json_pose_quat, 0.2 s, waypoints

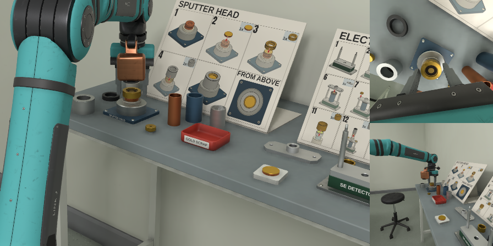R 694 470 68, 0 0 -100, 75 -66 0, 56. Camera -289 -718 600, 66 66 -37, 72 -69 5
{"arm": {"position": [0.694, 0.470, 0.068], "rotation": [0.002, 0.912, 0.411, 0.001], "gripper": 0.056}}

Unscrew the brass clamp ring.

{"arm": {"position": [0.694, 0.471, 0.068], "rotation": [0.000, 0.911, 0.412, 0.000], "gripper": 0.016}}
